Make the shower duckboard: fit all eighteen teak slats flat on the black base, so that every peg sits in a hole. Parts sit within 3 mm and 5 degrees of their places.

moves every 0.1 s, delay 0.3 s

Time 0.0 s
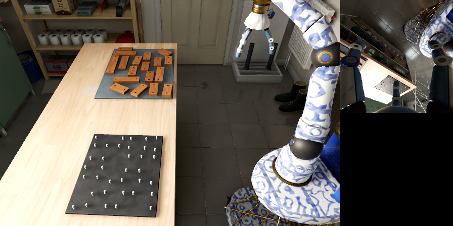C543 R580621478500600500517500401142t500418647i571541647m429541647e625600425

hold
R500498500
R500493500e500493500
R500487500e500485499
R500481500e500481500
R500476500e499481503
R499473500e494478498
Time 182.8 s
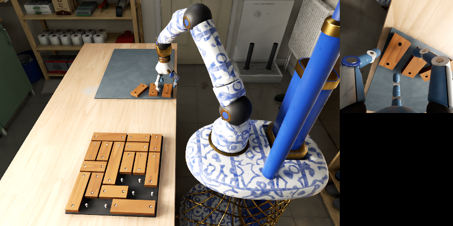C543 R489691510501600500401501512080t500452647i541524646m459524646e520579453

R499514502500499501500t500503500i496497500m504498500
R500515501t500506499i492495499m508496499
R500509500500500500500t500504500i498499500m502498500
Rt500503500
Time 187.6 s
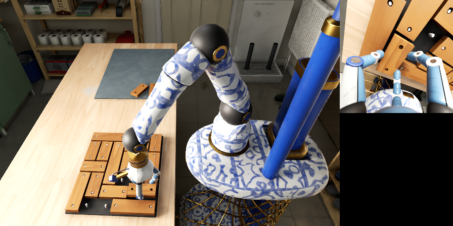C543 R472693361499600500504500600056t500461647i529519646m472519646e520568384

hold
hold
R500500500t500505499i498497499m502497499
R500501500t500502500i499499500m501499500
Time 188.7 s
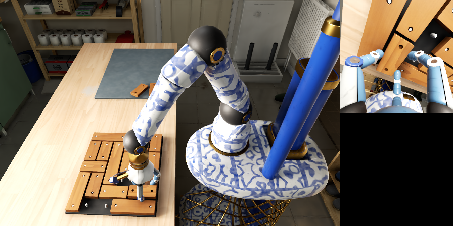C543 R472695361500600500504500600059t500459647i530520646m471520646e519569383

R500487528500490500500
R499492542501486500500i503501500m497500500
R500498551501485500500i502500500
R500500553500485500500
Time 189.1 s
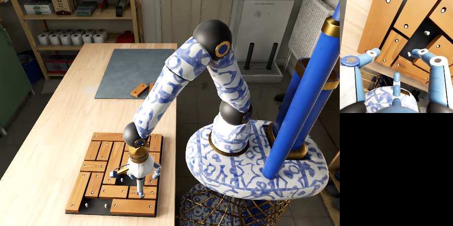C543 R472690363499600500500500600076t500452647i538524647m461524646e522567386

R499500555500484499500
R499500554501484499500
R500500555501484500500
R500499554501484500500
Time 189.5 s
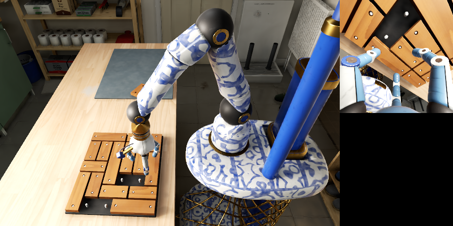C543 R472688387499600499475501597080t500452647i541524647m459524647e525564396

R500500554501484500500
R499500555501484500500
R499500555501484500500
R500500554501485500500
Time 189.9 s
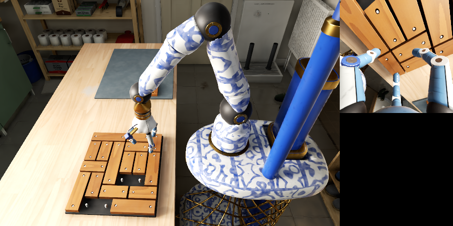C543 R471688411500600499452501588080t500452647i541524647m459524646e525563405

R500500554501485500500
R500500554501484500500
R500500554501484500500
R500499554501484500500
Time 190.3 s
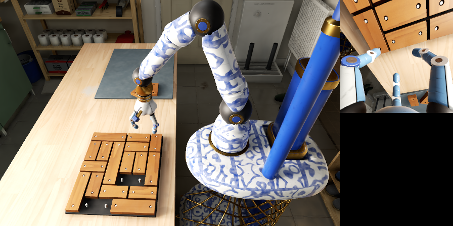C543 R471688436499600499433500574080t500452647i541524647m459524646e522564414

R500499554501484500500
R500500553501485500500
R499500554501485500500
R499500553501484500500
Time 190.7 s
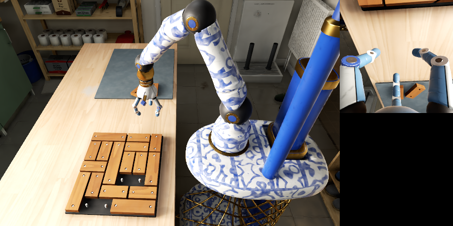C543 R471688459500600499417500555080t500452647i541524647m459524646e518567424

R500500553501484500500
R500500554501484500500
R500500553501485500500
R500503546501486501500
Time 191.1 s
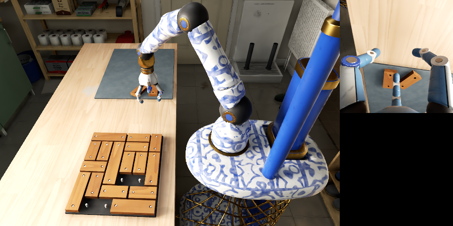C543 R470688483500600499406501533080t500452647i541524647m459524646e515573437

R500506537501487501500
R500507526501491500500
R500506515501495500500
R500503506
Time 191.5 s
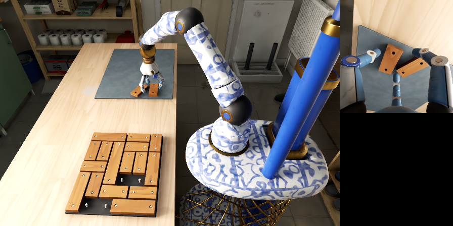C543 R470688503500600499401500514080t500452647i541524647m459524646e513582450

hold
hold
hold
hold
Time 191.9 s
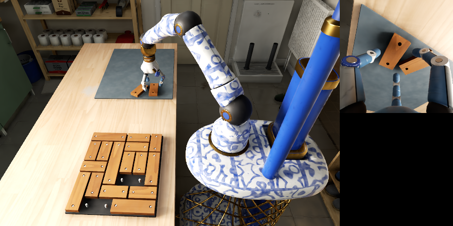C543 R470691511500600500400500504080t500452647i541524647m459524646e513587456

R499505501500499500500t500503500i498499500m502499500
R499511501t500508500i493496500m507496500
R499514501500499500500t500501500i498499500m501499500
R500514500t500505499i494496499m506496499
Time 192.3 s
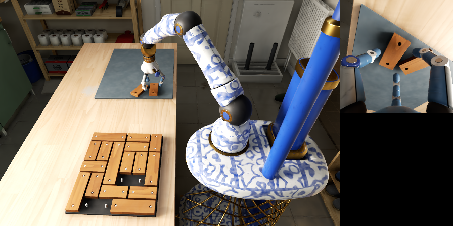C543 R470691511500600500400500504080t500452647i541524647m459524646e513586456

R500509500t500502500i498499500m502499500
R500503500t500505500i496497500m504498500
Rt500504500i496498500m504498500
Rt500502500i499500500m501500500
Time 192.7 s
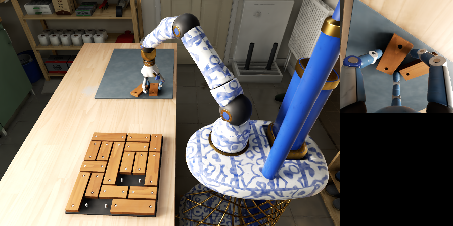C543 R470696511500600500400500502071t500456647i537522647m462522646e511589457

Rt500503499i496498499m504498499
R500498500t500505499i494496499m506496499
R500488500
R500477498500501500500t500507499i494495499m505496499
R499477486500506500500t500508499m504496499
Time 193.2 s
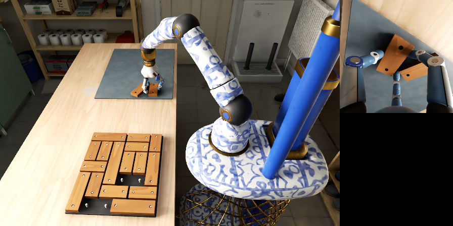C543 R470697511500600500400500502063t500460647i533520647m466520646e511590458

R498483472500511500500i497496499m502496500
R496491459500515500500t500507499i498495499
R496497450500517500500
R495499446499517500500m502495499
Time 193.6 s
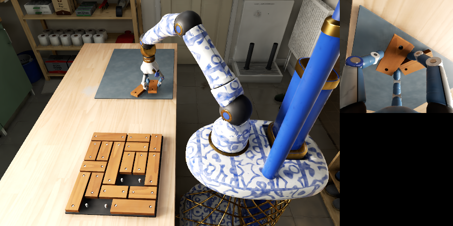C543 R470690509500600500400500506057t500461646i529519646m470519646e513585454

R495500446499517500500
R496500447499517500500
R496500446499517500500
R495500447499517500500i499494499m501495499
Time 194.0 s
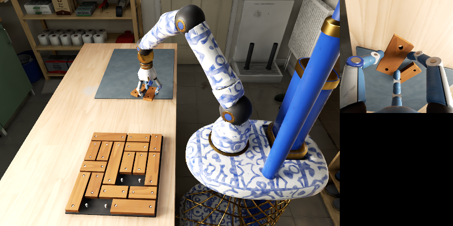C543 R468688488500600501405499531057t500461647i529518646m470519646e513576441

R495500446499517499500
R496499446499517499500
R495499447500517500500
R495500447500517500500
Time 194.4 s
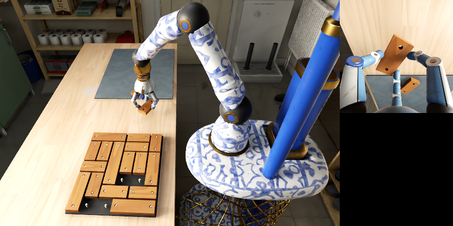C543 R466688465499600501416499554057t500460647i529518646m471518646e515570428

R496500446499517500500i499495499m500494499
R495499446499518500500
R495500447499517500500
R496500446499517500500
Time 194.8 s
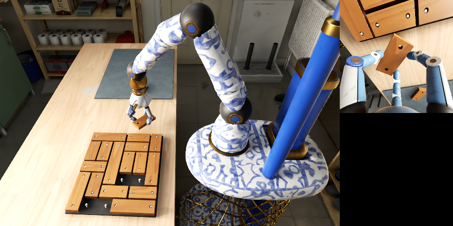C543 R464688441500600501433499574057t500460647i530518646m471518646e516567416

R496499446499518500500
R495499446499518500500
R495500446499517500500
R496500447499517500500
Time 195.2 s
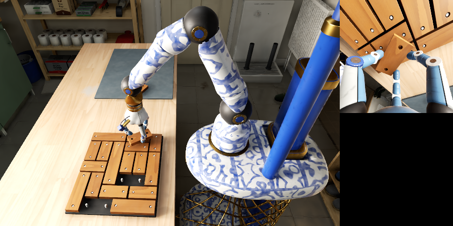C543 R463688417500600501455499589057t500460647i529518646m470517646e518566406

R496500448499517500500
R496503454500516500500
R497506463500514500500
R498507474499510500500
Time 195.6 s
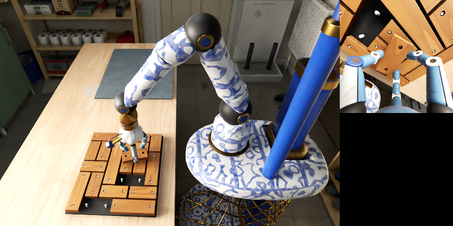C543 R461688393500600500481500598057t500460647i529518646m470517646e518567396

R499506485499506501500
R500503494
R500500498
hold
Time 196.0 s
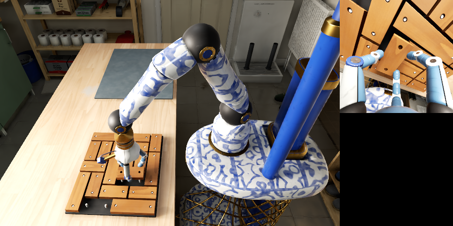C543 R459690376501600501502499600057t500460647i529518646m470517646e516569387

hold
R500502501
R499505501
R499506501
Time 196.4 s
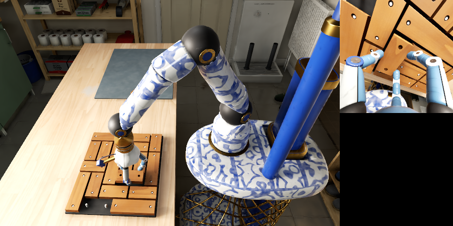C543 R459691374500600500504500600057t500460647i529518646m470517646e515570386

R500506500
R501505500
R500504500
hold
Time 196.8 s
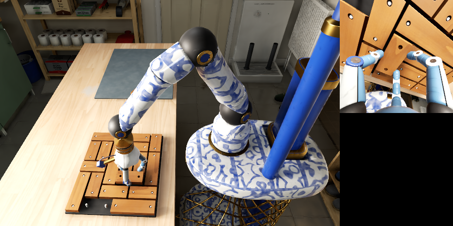C543 R459693375500600500504500600057t500460647i529518646m470517646e514571386

hold
R500500500t500506499i500496500m500497500
R500501500t500502500i500499500m500499500
Rt500499500i501500500m499500500
Rt500498500i501500500m499500500
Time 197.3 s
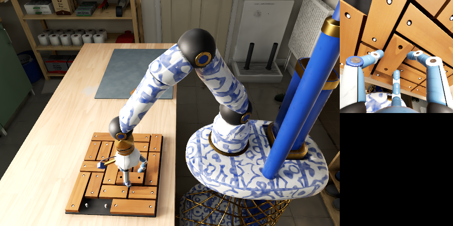C543 R459694375500600500504500600057t500460647i529518646m470517646e513571385

Rt500498500i502501500m498501500
R500499500t500497500i503501500m497501500
R500492500t500494500i508504500m492504500
R500485502500499500500t500492500i510505500m490505500
R500484514500496500500t500496499i509504500
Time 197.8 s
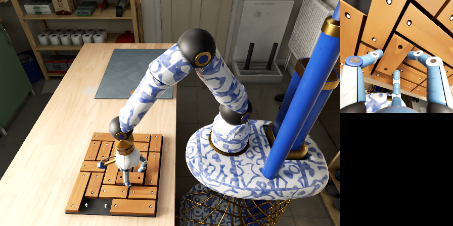C543 R459695375500600500504500600059t500458647i530519646m469518646e513571385

R499487528500492500500
R497493542500490500500t500501500
R497497550501490500500
R497500554501489500500
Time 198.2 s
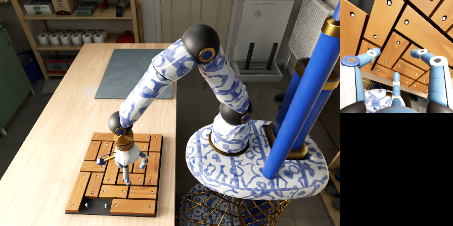C543 R459690376500600500502500600075t500452647i538522646m462522646e516569388

R497500553500489500500
R497500554500489500500
R497500554501489500500
R497500553501488500500
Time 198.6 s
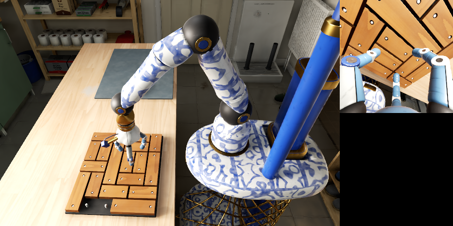C543 R458688398499600500485500599079t500452647i541524646m459524646e516567397

R498500554501488499500
R498500553501489499500m500500501
R497499553500489500500
R497500554500489500500e494507528
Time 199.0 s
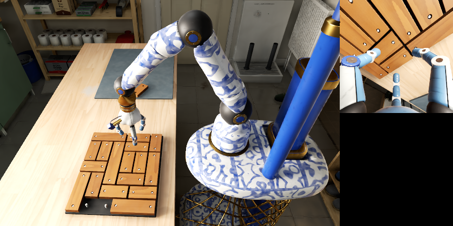C543 R456688419499600500470500595079t500452647i541524646m459524646e513568407

R497500554501489501500
R498500554501488500500
R498499553501488500500
R497500554500489500500
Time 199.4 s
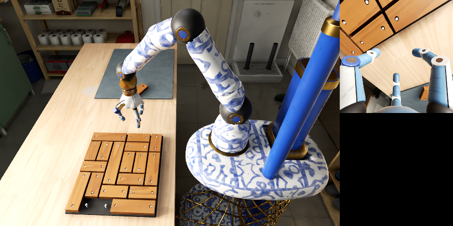C543 R455688445500600499452501587080t500452647i541524646m459524647e509571418

R497500554500489500500
R498500554501489501500
R498500553501489501500
R497500553501489500500
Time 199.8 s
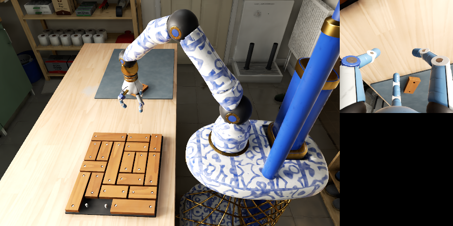C543 R453688469500600499437501577080t500452647i541524646m459524647e506577431

R497500553501489500500
R498503547501489500500
R499506537501491501500
R498507525501494501500
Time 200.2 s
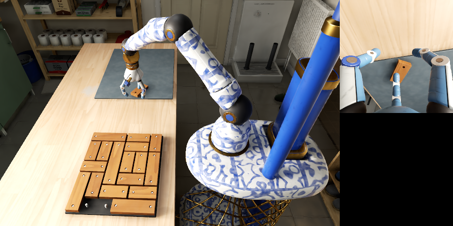C543 R452688490500600499426501567080t500452647i541524646m459524647e503586444

R499506515501496500500
R500503506
R500501502
R500500500500500501500
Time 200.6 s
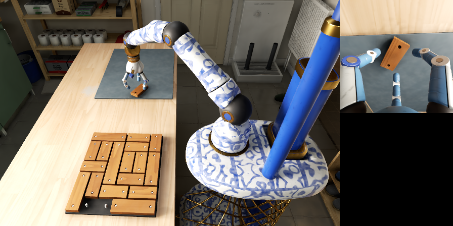C543 R451690510500600499416501554080t500452647i541524646m459524647e502596455

hold
hold
R500505500t500503500i498499501m503499500
R501511501t500509500i493496501m507496500
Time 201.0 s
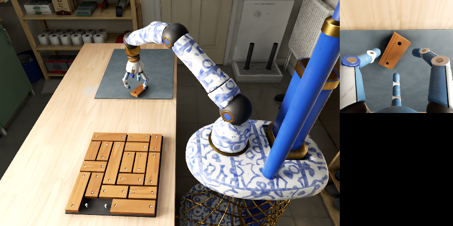C543 R451691512500600500415500553080t500452647i541524646m459524647e502597456

R501515501t500501500i498499500m501499500
R500514500t500505499i493496499m506496499
R500509500t500503500i498499500m502499500
R500503500t500505500i496498500m505497500
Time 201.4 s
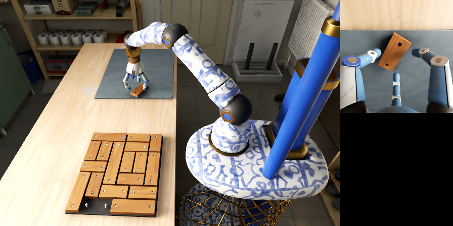C543 R451693512500600500415500553075t500455647i540523647m461523647e502598457

Rt500505500i496498500m504498500
Rt500502499i497498499m503498499
Rt500505498i494496498m506496498
R500498500t500505499
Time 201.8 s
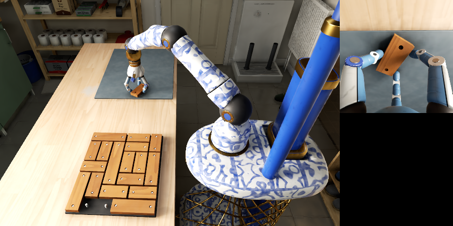C543 R451697512500600500415500553065t500459647i535520647m465520647e501600458

R500487500t500507499i495496499m505496499
R500477498
R499478486500503500500t500507499i498496500m502496500
R496484472500507499500i498495500
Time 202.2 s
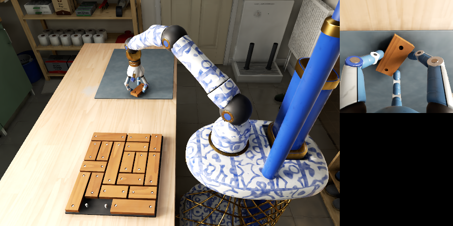C543 R451697512500600500415500553058t500460646i530519645m470519646e501600457

R494491458500509499500
R493497449500509500500t500506499m502495499
R494499447500510500500
R494499446499510500500
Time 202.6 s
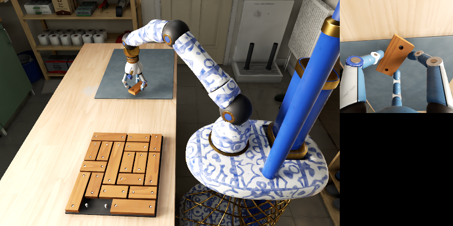C543 R450688503500600500419500559057t500461647i530519646m470519646e502593452

R493499446499509500500i499495499m501495499
R493500446499510500500
R493500446499510499500
R493500447499509499500i496497499m504497499
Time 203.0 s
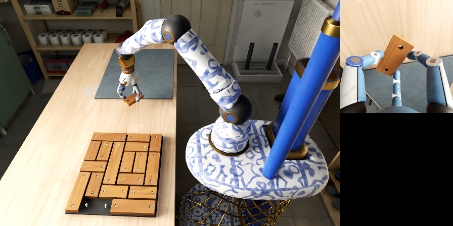C543 R448688480499600500429499570057t500460647i530518646m470518646e502583438

R493499446500509500500
R494499446500510500500
R494500446499510500500
R493500446499510500500
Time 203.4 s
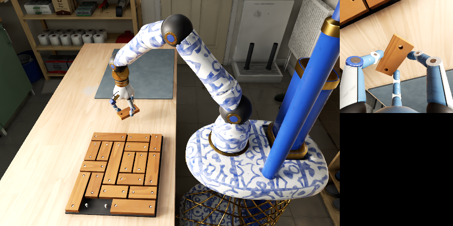C543 R445688459500600500439500579057t500460647i530518646m470518646e502578425

R493500445499510500500
R493500446500509500500i499496499m501496499
R493499447500509500500
R494499447499510500500
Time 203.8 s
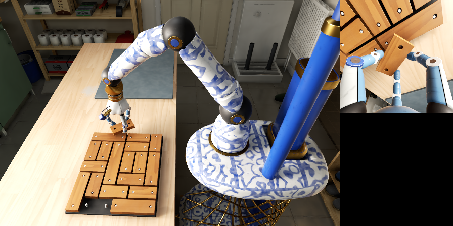C543 R442688431500600500453500588056t500460647i528518646m472518646e503575413

R494500447499510500500
R493500446499509500500
R493500445500509500500
R493499446500510500500
